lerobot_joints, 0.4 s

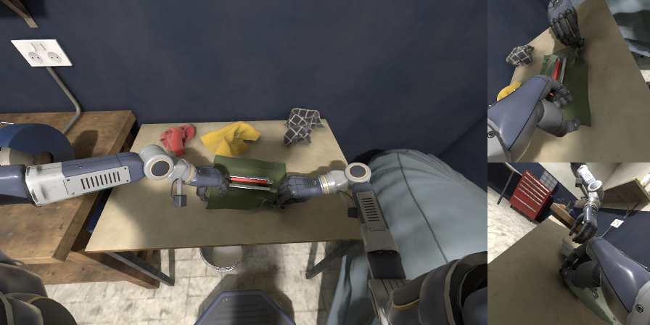R joints 63 27 -58 81 92 -96 -86, 411 -146 824, 0 53 -85, 2 85 53, 0, tips 16 47 123, 22 58 126, 4 44 124, -13 47 122, -28 49 109. L joints 46 86 -110 101 95 -35 -21, 437 75 846, 0 0 -100, -34 94 1, 35, tips 15 -22 125, 21 -71 125, 4 -72 125, -13 -72 122, -27 -74 110. Torso joints 545. Base. Head -3 50. Camera 110 -4 1402, 64 -3 -77, -5 -100 0
{"right_j1.pos": 62.6, "right_j2.pos": 27.4, "right_j3.pos": -58.2, "right_j4.pos": 80.8, "right_j5.pos": 92.2, "right_j6.pos": -96.0, "right_j7.pos": -86.2, "right_grip.pos": 0, "right_thumb_x.pos": 15.7, "right_thumb_y.pos": 46.6, "right_thumb_z.pos": 123.2, "right_index_x.pos": 21.8, "right_index_y.pos": 58.4, "right_index_z.pos": 126.1, "right_middle_x.pos": 4.4, "right_middle_y.pos": 44.0, "right_middle_z.pos": 123.9, "right_ring_x.pos": -12.6, "right_ring_y.pos": 47.1, "right_ring_z.pos": 122.0, "right_little_x.pos": -28.0, "right_little_y.pos": 49.4, "right_little_z.pos": 109.3, "left_j1.pos": 45.6, "left_j2.pos": 85.8, "left_j3.pos": -110.4, "left_j4.pos": 101.1, "left_j5.pos": 94.5, "left_j6.pos": -35.5, "left_j7.pos": -20.7, "left_grip.pos": 36, "left_thumb_x.pos": 15.0, "left_thumb_y.pos": -21.7, "left_thumb_z.pos": 124.6, "left_index_x.pos": 20.7, "left_index_y.pos": -71.5, "left_index_z.pos": 125.1, "left_middle_x.pos": 4.2, "left_middle_y.pos": -71.8, "left_middle_z.pos": 125.4, "left_ring_x.pos": -12.6, "left_ring_y.pos": -72.5, "left_ring_z.pos": 121.7, "left_little_x.pos": -27.2, "left_little_y.pos": -74.4, "left_little_z.pos": 109.6, "t1.pos": 544.8, "forward.pos": 0.0, "left.pos": 0.0, "turn_left.pos": 0.0, "pan.pos": -3.1, "tilt.pos": 49.9}

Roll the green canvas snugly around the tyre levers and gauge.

{"right_j1.pos": 62.6, "right_j2.pos": 27.3, "right_j3.pos": -58.2, "right_j4.pos": 80.7, "right_j5.pos": 92.1, "right_j6.pos": -95.9, "right_j7.pos": -86.2, "right_grip.pos": 0, "right_thumb_x.pos": 17.8, "right_thumb_y.pos": 64.8, "right_thumb_z.pos": 114.8, "right_index_x.pos": 20.3, "right_index_y.pos": 44.9, "right_index_z.pos": 121.1, "right_middle_x.pos": 4.2, "right_middle_y.pos": 40.8, "right_middle_z.pos": 122.2, "right_ring_x.pos": -12.6, "right_ring_y.pos": 47.6, "right_ring_z.pos": 121.9, "right_little_x.pos": -27.9, "right_little_y.pos": 50.1, "right_little_z.pos": 109.3, "left_j1.pos": 45.0, "left_j2.pos": 88.2, "left_j3.pos": -114.2, "left_j4.pos": 107.4, "left_j5.pos": 67.9, "left_j6.pos": -32.0, "left_j7.pos": 19.7, "left_grip.pos": 36, "left_thumb_x.pos": 15.0, "left_thumb_y.pos": -21.2, "left_thumb_z.pos": 124.7, "left_index_x.pos": 20.7, "left_index_y.pos": -71.4, "left_index_z.pos": 125.1, "left_middle_x.pos": 4.1, "left_middle_y.pos": -71.7, "left_middle_z.pos": 125.4, "left_ring_x.pos": -12.7, "left_ring_y.pos": -72.4, "left_ring_z.pos": 121.7, "left_little_x.pos": -27.0, "left_little_y.pos": -74.2, "left_little_z.pos": 109.6, "t1.pos": 545.1, "forward.pos": 0.2, "left.pos": 0.0, "turn_left.pos": 0.0, "pan.pos": -3.1, "tilt.pos": 49.9}
